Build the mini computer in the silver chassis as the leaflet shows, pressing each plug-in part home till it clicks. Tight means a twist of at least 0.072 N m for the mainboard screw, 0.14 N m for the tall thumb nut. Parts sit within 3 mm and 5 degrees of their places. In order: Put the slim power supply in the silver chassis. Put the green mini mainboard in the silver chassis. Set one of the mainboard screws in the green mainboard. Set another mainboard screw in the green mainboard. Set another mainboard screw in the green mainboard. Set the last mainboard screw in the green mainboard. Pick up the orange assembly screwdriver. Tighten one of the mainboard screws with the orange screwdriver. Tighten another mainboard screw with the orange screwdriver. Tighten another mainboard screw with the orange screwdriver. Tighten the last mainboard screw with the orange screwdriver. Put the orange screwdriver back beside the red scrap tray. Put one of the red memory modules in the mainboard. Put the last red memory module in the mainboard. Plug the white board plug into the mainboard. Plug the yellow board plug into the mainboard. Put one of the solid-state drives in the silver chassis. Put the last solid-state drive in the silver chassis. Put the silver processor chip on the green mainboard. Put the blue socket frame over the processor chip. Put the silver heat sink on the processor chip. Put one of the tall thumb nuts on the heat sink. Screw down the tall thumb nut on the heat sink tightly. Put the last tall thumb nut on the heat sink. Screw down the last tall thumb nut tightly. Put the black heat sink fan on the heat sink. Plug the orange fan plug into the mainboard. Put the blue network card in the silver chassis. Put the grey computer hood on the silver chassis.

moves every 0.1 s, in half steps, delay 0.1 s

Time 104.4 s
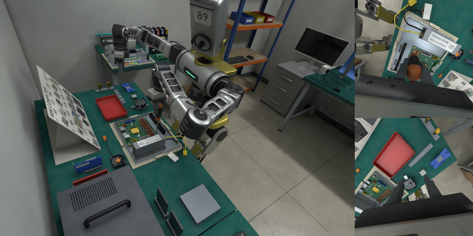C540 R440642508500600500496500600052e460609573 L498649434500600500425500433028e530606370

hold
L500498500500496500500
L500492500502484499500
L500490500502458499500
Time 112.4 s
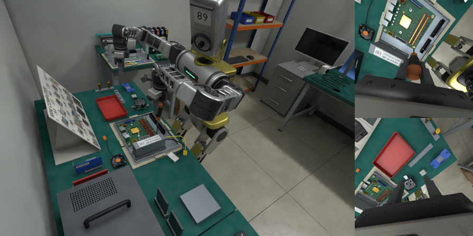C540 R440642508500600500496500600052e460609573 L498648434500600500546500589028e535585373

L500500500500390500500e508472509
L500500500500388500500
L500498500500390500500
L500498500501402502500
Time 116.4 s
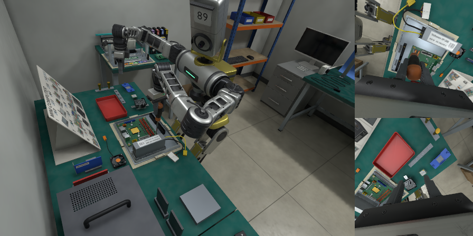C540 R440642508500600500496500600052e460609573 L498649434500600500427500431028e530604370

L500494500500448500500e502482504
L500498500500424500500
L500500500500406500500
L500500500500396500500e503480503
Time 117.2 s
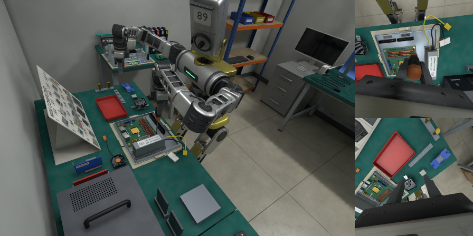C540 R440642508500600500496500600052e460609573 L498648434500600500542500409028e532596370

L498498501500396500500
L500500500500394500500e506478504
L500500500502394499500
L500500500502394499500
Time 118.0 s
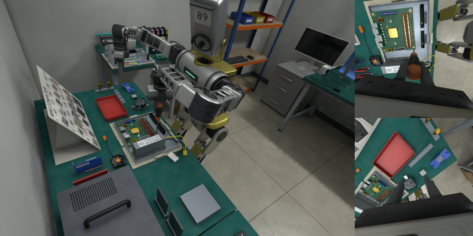C540 R440642508500600500496500600052e460609573 L498648434500600500590500543028e534588372

L500500500500436500500
L500502500500464500500
L499504498
L499508498
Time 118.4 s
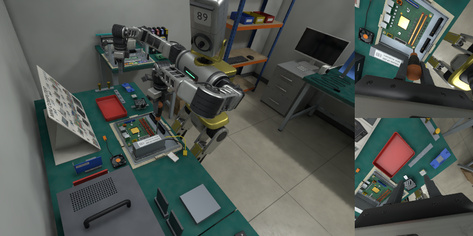C540 R440642508500600500496500600052e460609573 L498649434500600500567500575028e535585373

L500512500500506500500
L500508500500532500500
L500506500500564500500
L500506500500590500500e494518496
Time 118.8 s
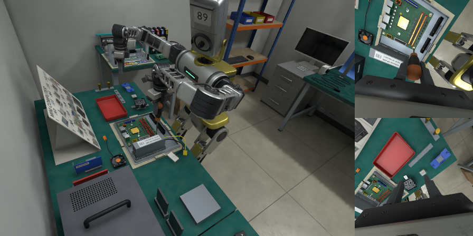C540 R440642508500600500496500600052e460609573 L498650434500600500578500563028e534588372

L500506500500606500500
L503506501500612500500
L502506499500612500500e494524496
L500506500500614500500
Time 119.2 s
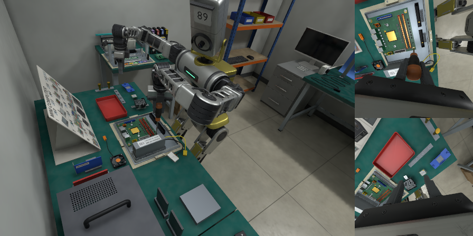C540 R440642508500600500496500600052e460609573 L498650434500600500600500491028e533592371

L500506500500614500500
L500506500500614500500e495520498
L502506499500614500500
L502506499500612500500
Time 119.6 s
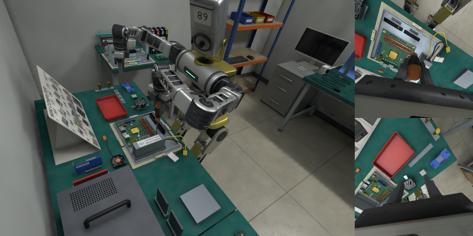C540 R440642508500600500496500600052e460609573 L498650434500600500560500420028e532596371

L502506499500610500500
L500506500500600500500e497514499
L500506500500582500500
L500506500500550500500
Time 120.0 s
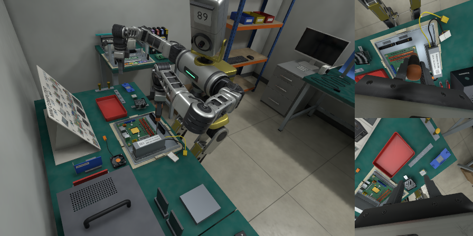C540 R440642508500600500496500600052e460609573 L498650434500600500490500401028e532599370

hold
hold
hold
L500504500500496500500
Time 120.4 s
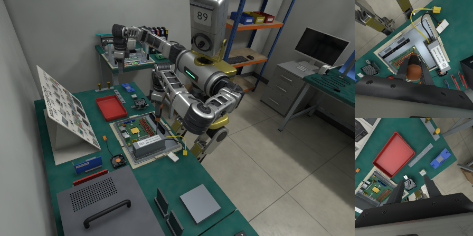C540 R440642508500600500496500600052e460609573 L498650434500600500476500403028e531600370

L500500500500488500500
L500492500
L500486500500492500500
L500482500500474500500
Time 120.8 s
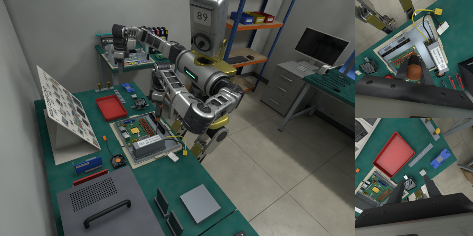C540 R440642508500600500496500600052e460609573 L498648434500600500483500401028e532599370

L501480502500450500500
L500478500500422500500
L498478501500400500500e510466502
L495480498500392500500e511462504
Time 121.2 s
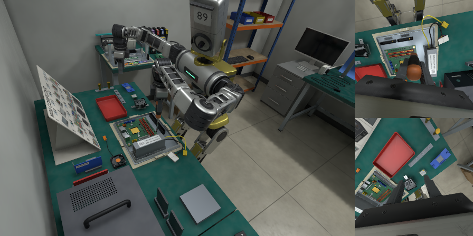C540 R440642508500600500496500600052e460609573 L498644434500600500537500407028e533594371

L491482495500390500500e511466504
L488484492500390500500e511470504
L484486489500390500500e511472504
L482486488500390500500e509474505
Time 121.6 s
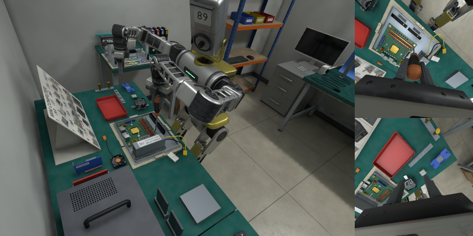C540 R440642508500600500496500600052e460609573 L496640433500600500593500464028e535587372

L479490487500390500500e509474507
L473494483500390500500e508476508
L468498481500390500500e505480507
L467500479500390500500e501482508
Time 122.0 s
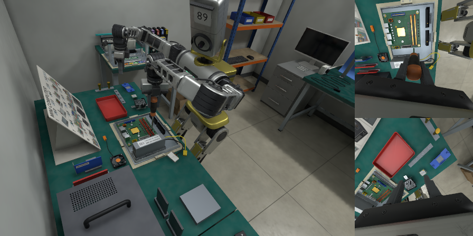C540 R440642508500600500496500600052e460609573 L490639429500600500590500544028e536582374

L467500479500390500500e502482510
L467498479500390500500e500482511
L466498477500392500500e498482512
L464500476500392500500e497482514
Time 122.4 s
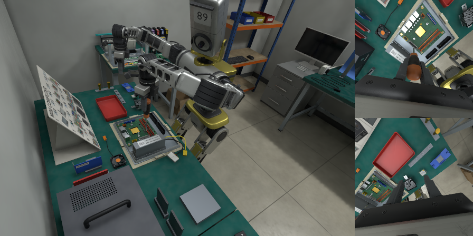C540 R440642508500600500496500600052e460609573 L483639424500600500528500596028e536578376

L464500476500390500500e496484515
L466500477500390500500e496484515
L470500480498390501500e495482518
L470500480498390501500e493484518
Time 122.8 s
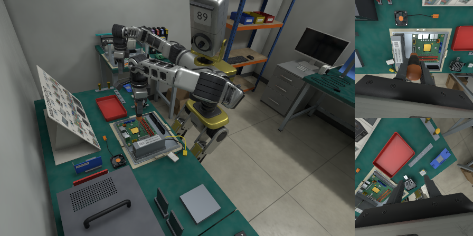C540 R440642508500600500496500600052e460609573 L476639419500600500448500586028e535574380

L471498482500390500500e493482520
L473498483500390500500e493482520
L477500486500392500500e494482522
L483500490500392500500e497480523
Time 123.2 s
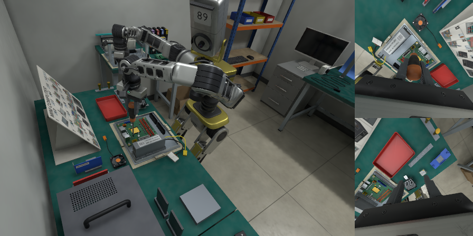C540 R440642508500600500496500600052e460609573 L470639416501600500402501520028e533571384

L488500492498394501500e499480522
L491498493498410501500e499484518
L489498494500432500500e497488514
L494500496500464500500
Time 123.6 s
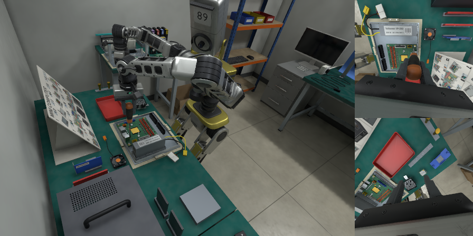C540 R440642508500600500496500600052e460609573 L467639414500600500411500455028e532567388

L497500499500488500500
hold
hold
hold
L500512500501500502500
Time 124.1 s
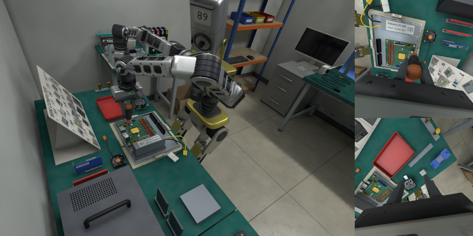C540 R440642508500600500496500600052e460609573 L467639414500600500413500450028e532567389

L500522500
L500528500500498500500
L498528501
L500526500
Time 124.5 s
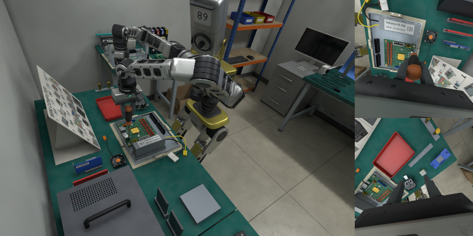C540 R440642508500600500496500600052e460609573 L467644414500600500414500450028e531569388

L500520500
L500512500
hold
hold
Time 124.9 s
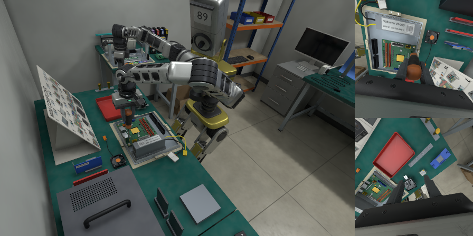C540 R440642508500600500496500600052e460609573 L467647414500600500414500450028e530570388

hold
L500504500
L500510500
L500512500
L500510500500504500500
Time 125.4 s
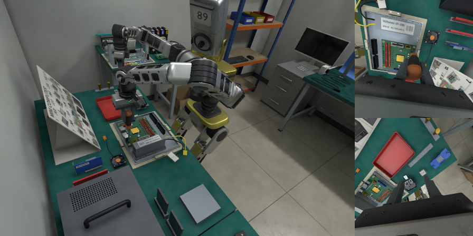C540 R440642508500600500496500600052e460609573 L467649414500600500414500450028e530571387

L500508500500524500500
L500508500500550500500e499512492
L499510498500580500500e498518486
L499510498500600500500e498524481
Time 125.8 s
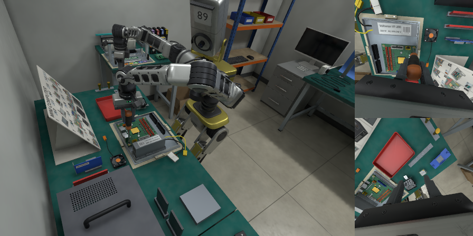C540 R440642508500600500496500600052e460609573 L467649414500600500404500474028e530573386

L499510498500608500500e498528479
L499510498500610500500e498530479
L499510498500610500500e497528482
L499510498500610500500e497526484
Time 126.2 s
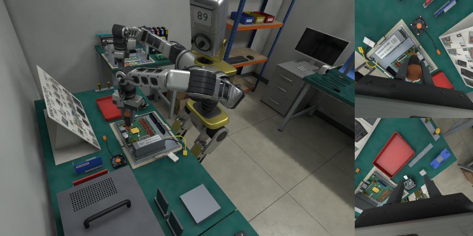C540 R440642508500600500496500600052e460609573 L466649414500600500414500551028e529578382

L499510498500610500500e497526484
L499510498500610500500e496526486
L499510498500610500500e496526486
L499510498500610500500e497524488
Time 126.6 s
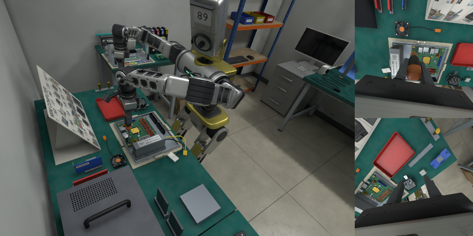C540 R440642508500600500496500600052e460609573 L466649414500600500477500597028e529583379

L500510500500612500500e495524489
L498510501498612501500e496524491
L500510500500610500500e497520493
L499510498500610500500
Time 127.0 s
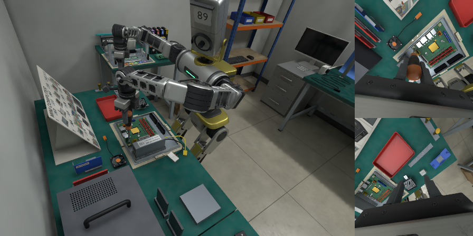C540 R440642508500600500496500600052e460609573 L466649414500600500556500583028e528586378

L499510498500610500500
L500510500500610500500e497522493
L499510498500610500500e499516494
L500510500501610502500e499516494
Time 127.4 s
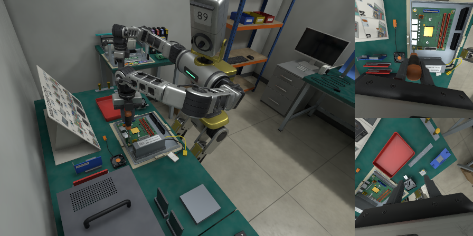C540 R440642508500600500496500600052e460609573 L466649414500600500599500516028e528590376

L499510498501610502500e499518494
L500510500499610503500e499518494
L500510500498610501500e499518494
L499510498500612500500e499518494
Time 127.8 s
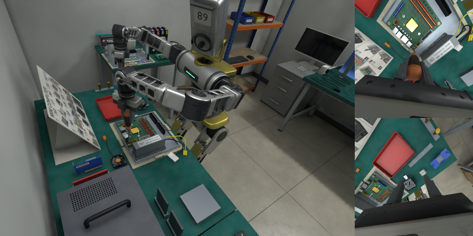C540 R440642508500600500496500600052e460609573 L467649414500600500580500440028e527593376

L499510498500612500500e499518494
L499510498501606502500e501518493
L499510498501590502500e500514496
L499510498500568500500
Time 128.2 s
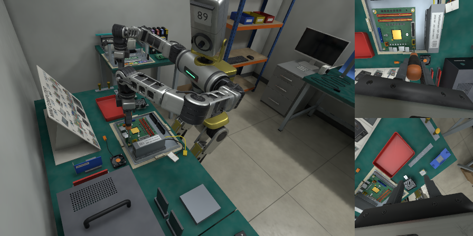C540 R440642508500600500496500600052e460609573 L467649414500600500513500401028e527596375

L499510498500538500500
hold
hold
L500500500500494500500
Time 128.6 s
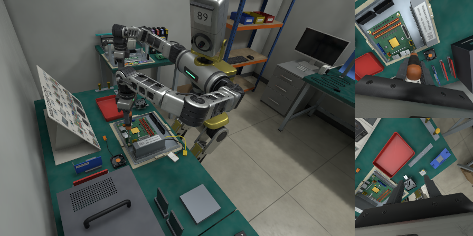C540 R440642508500600500496500600052e460609573 L467649414500600500490500401028e527596375

L500494500500484500500
L500492500500460500500
L498494501500432500500
L498498501500408500500e502484504
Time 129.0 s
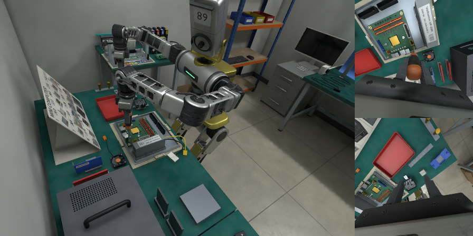C540 R440642508500600500496500600052e460609573 L467648414500600500512500401028e527596375

L500500500500396500500
L500498500500390500500
L500500500500388500500e502486504
L498500501500388500500
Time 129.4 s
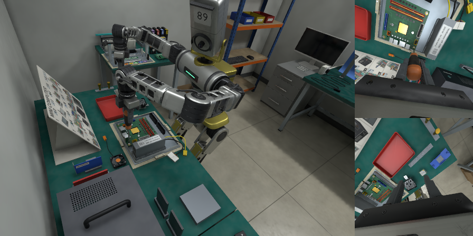C540 R440642508500600500496500600052e460609573 L466648414500600500578500438028e528592375

L500500500500390500500e502482506
L500498500500388500500
L500500500500388500500e502482506
L500500500500388500500
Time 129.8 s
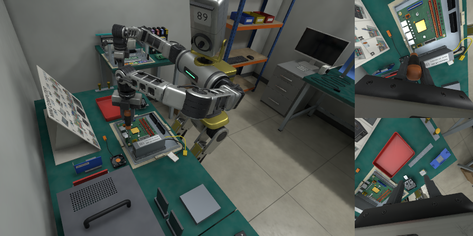C540 R440642508500600500496500600052e460609573 L466648414500600500599500516028e528589377

L499500498500390500500e502484506
L499500498502390499500
L500498500502388499500e505480507
L500500500500388500500
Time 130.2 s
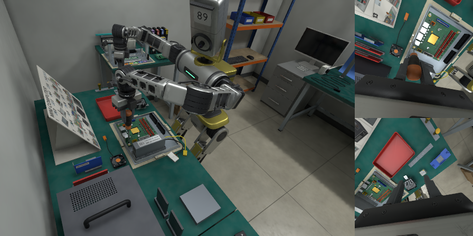C540 R440642508500600500496500600052e460609573 L466648414500600500555500584028e528585378

L500498500500390500500e504478509
L502500499500390500500
L502500499500388500500e505476511
L500500500500388500500
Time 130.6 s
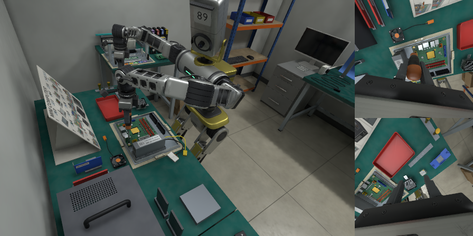C540 R440642508500600500496500600052e460609573 L466648414500600500475500597028e529580380

L500498500500388500500e504476514
L500500500500388500500
L501500502500392500500e504474515
L501500502501402502500
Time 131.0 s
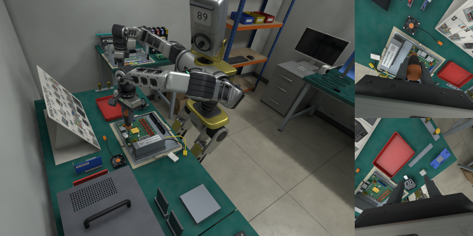C540 R440642508500600500496500600052e460609573 L466648414500600500411500546028e529576383

L500498500501418502500
L500500500500452500500
L500504500500482500500
L500508500
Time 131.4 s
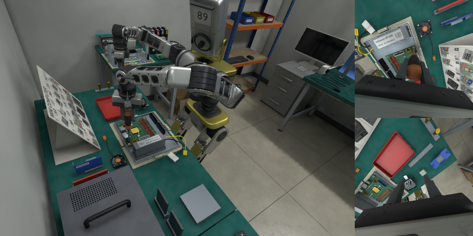C540 R440642508500600500496500600052e460609573 L466648414499600500400499499028e530573385

L502512499500504500500
L500510500500526500500e497506499
L499508498500554500500e498510494
L499508498500582500500e498520486
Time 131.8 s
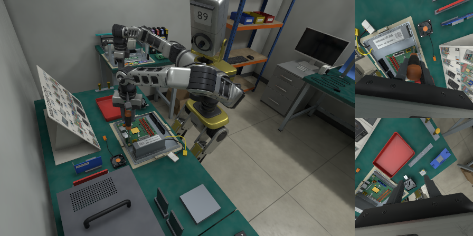C540 R440642508500600500496500600052e460609573 L467649414500600500401500511028e529574384

L499508498500602500500e497526482
L499508498500610500500e497528482
L499508498500612500500e497528484
L499508498500614500500e496526486
